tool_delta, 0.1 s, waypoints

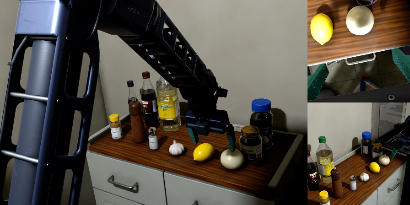R 122 510 935, 19 94 28, 83 0 -56, 110. Camera 643, -4 36 93, 99 11 0

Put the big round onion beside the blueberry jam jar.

done
